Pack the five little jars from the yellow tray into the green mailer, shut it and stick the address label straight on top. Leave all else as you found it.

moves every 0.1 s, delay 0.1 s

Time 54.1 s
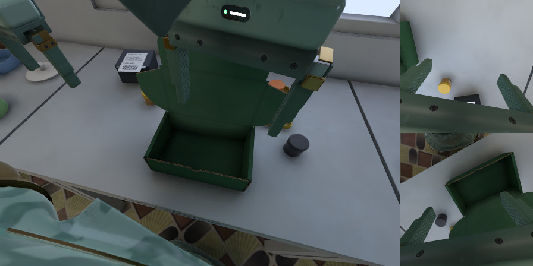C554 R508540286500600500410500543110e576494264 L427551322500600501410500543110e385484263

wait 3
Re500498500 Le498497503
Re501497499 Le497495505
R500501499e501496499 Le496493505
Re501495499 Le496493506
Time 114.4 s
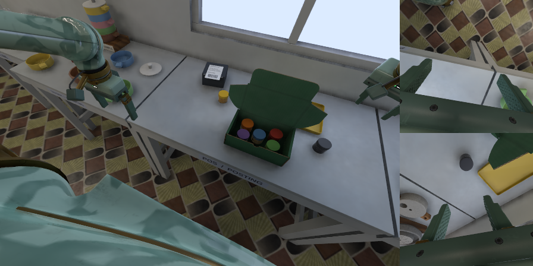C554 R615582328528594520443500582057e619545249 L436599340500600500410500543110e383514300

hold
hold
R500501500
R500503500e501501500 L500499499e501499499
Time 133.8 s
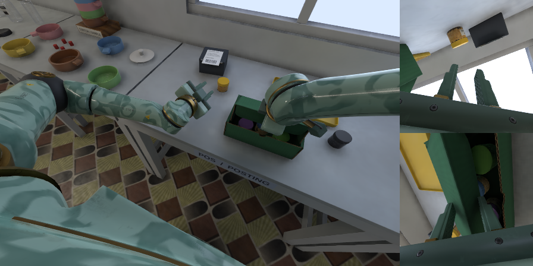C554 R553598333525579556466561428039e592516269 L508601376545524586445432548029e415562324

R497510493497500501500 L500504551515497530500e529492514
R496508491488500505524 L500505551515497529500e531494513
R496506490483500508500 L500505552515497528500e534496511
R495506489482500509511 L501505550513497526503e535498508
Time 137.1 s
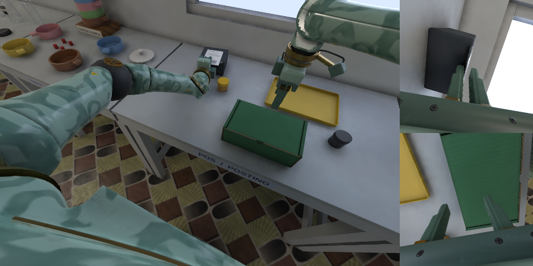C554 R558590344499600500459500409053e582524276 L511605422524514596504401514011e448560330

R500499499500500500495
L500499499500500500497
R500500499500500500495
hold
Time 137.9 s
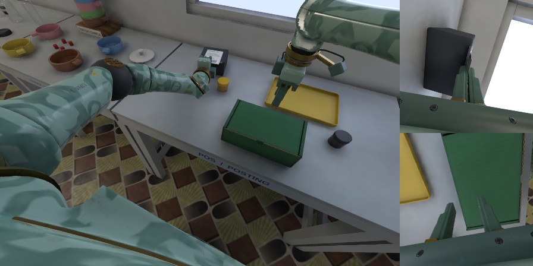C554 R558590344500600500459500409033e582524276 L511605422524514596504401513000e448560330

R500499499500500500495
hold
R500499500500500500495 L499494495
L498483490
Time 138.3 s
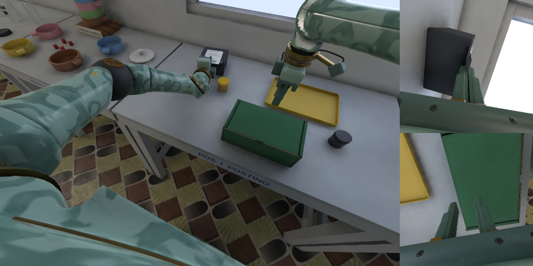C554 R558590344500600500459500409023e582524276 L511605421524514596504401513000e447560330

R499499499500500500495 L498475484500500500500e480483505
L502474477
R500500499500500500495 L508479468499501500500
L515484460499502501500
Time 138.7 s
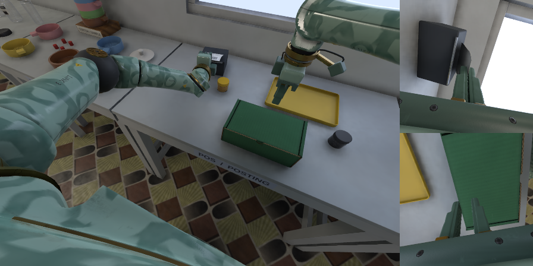C554 R558590344500600500459500409013e582524276 L512596413524514596503401514000e439554332

R500499500500500500496 L518487456500503501500
L519489455500503500500e498500499
R500499499501500500497 L520491455499503500500e503501500
R500500499 L522492454499503501500e506505499
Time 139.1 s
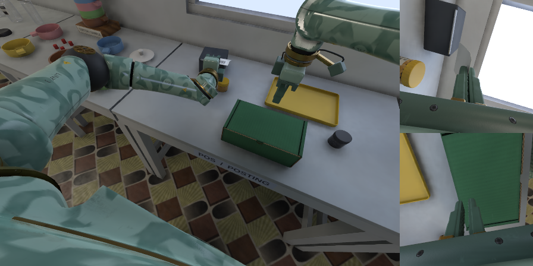C554 R558590344500600500459500409001e582524276 L519591394528516595504401515000e437555332

R500500500500500500497 L522494453499503501500e509509498
L521494454500503500500e512511498
L520497454500503500500e514514497
R500499499 L521498453499503501500e517516495
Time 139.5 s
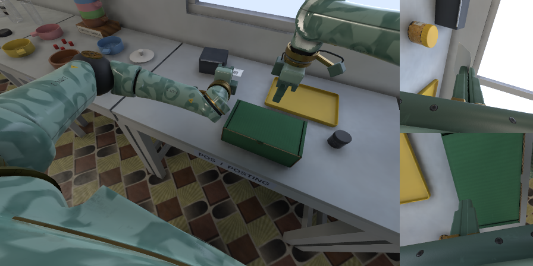C554 R558590344500600500459500409000e582524276 L528588374533517593506402516000e442559331

L521500453499503501500e520518493
L520502453e523520492
L520503454500502500500
L521504454499503500500
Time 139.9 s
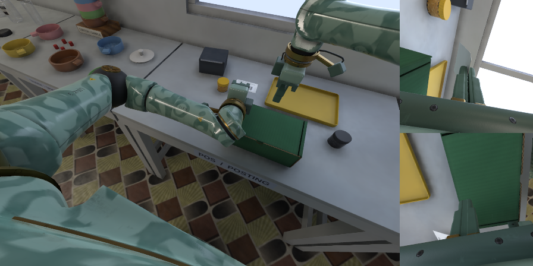C554 R558590344500600500459500409000e582524276 L537589354536519592507402518000e451568327

L521505454499503500500
L520505454500503501500
L518505458500503501500e524519482
L515504465499502500500e521515484
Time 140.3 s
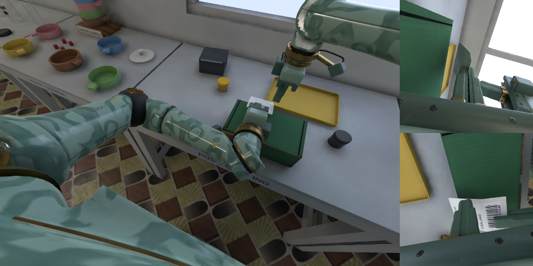C554 R558590344500600500459500409000e582524276 L546591334540521589509402519000e462578319

L509503478
L504501491500501500500
hold
hold
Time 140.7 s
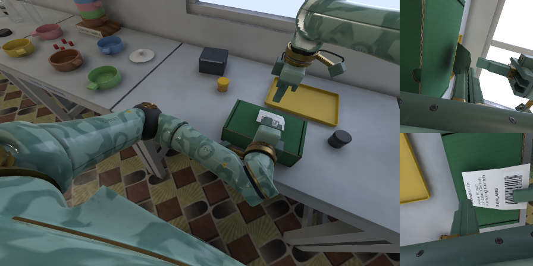C554 R558590344500600500459500409000e582524276 L549592326541521589509402519000e466581317

R500501499 L499501499
R500509498 L499510498
R500517497500501500500 L499519498
R500521496500502500500 L498521498
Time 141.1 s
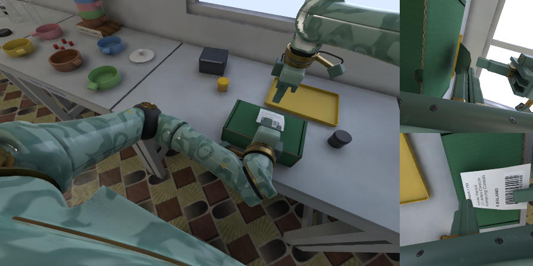C554 R558593343500600500459500409000e582526276 L549595326541521589509402519000e465582316

R501522496 L498517497
R501521496500501499500 L499510497
R500518497
R499514498
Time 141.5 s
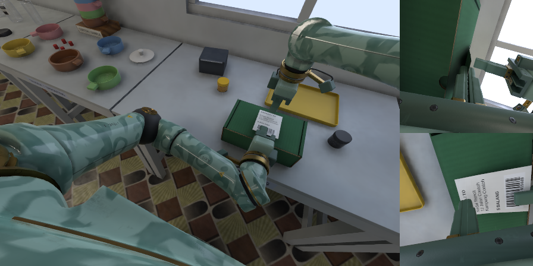C554 R558602342500600500457500410000e583531276 L549601325541521589509402519000e464584315

R499511499
R500506499
hold
hold
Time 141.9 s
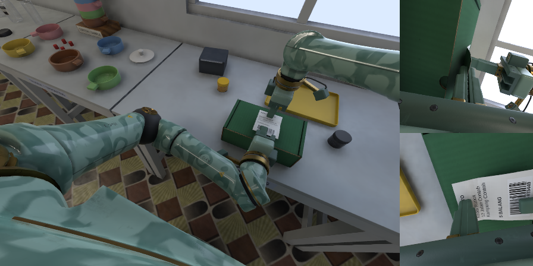C554 R558605342500600500457500410000e584533276 L549601325541521589509402519000e465583315

L500497500500500500514
L498494498500501500500
L490495492500507500500e487491511
R500500499500501500510 L481497488500514500503e474482520
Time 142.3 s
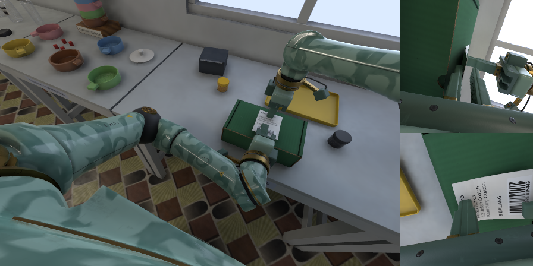C554 R558605342500600500457500410000e583533276 L548600324543521588509402519014e462582317

R498493496500501500507 L473495491500516500500e463474525
R495486490500500501512 L466492497500517500505e456466527
R489487477499500501500e514480492 L460489503500516499500e449456526
R484494467499500500516e515480490 L457487508500515499505e443448521
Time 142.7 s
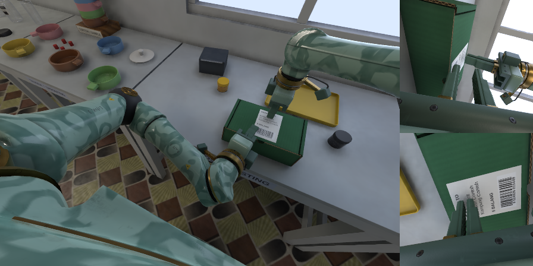C554 R556602338500600500456500410022e587527274 L535597321563521575514402516022e443567328

R486501472499500500500e511489493 L456485510500515500500e437445511
R491508482e506499497 L457486510500514500503e429454498
R496512491 L463488509500512500500e430469485
R499513497 L472490506500510500500e441481479
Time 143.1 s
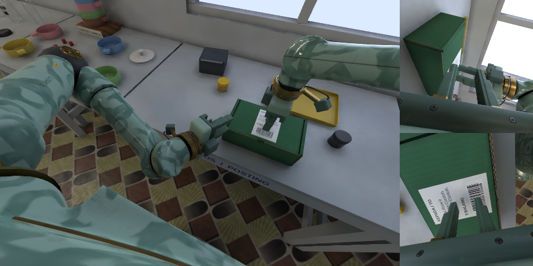C554 R551604328500600499456499410028e591525272 L517592325578521559517402513030e415549327

R500508499501500499500 L484494503500506500500e465490485
R500503499504500498500
R501502500505500498500
R501502499505500498500
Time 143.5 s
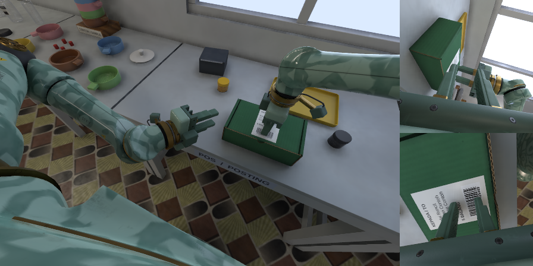C554 R551606328502600504456504410028e591525272 L511590326582521553518402512030e406546324

R501502499503500498500
hold
hold
hold
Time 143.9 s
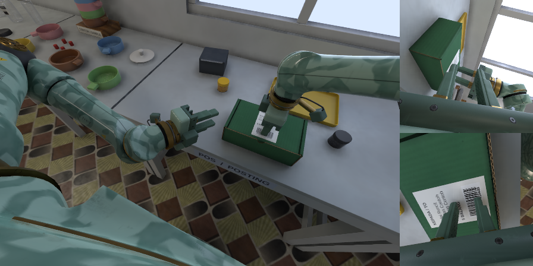C554 R551606328503600507456507410028e592524271 L511590326582521553518402512030e406546324

hold
R502488499
R504474498501500500515
R512463496
R520459493500500500532
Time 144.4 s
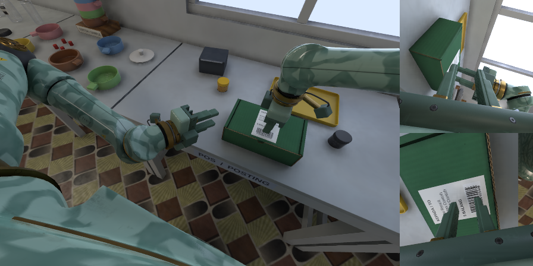C554 R553599327503600507456508410028e595519268 L511590326582521553518402512030e406546323

R527461491
R529465491499499500540e517479480
R526471492500499500516
R520477493
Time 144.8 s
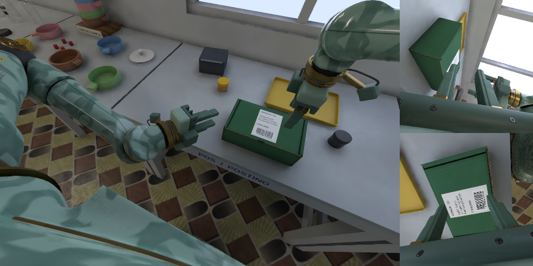C554 R564582324503600508457508410070e602510260 L511590326582521553518402512030e406546324

R511487496
hold
hold
hold
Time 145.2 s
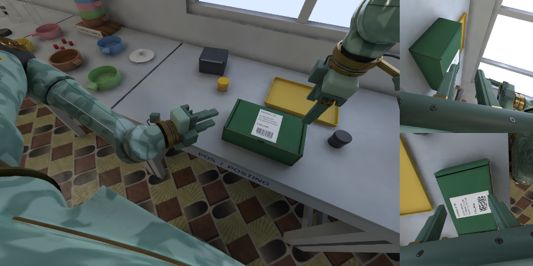C554 R568578323503600508457508410070e604508258 L511590326582521554518402512030e406546323

L500499499
hold
hold
hold
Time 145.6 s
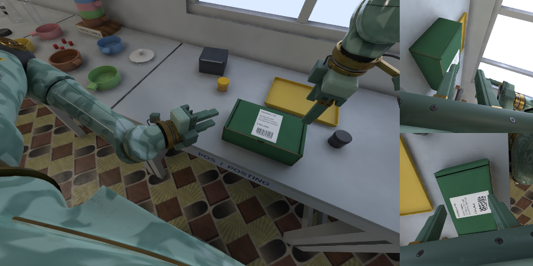C554 R568578323503600508457508410070e604508258 L511590326582521554518402512030e406546323

hold
hold
hold
hold
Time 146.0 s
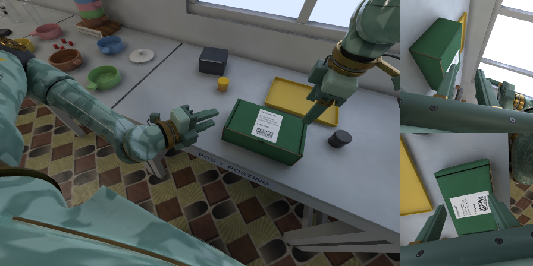C554 R568578323503600508457508410070e604508258 L511590326582521554518402512030e406546323

done
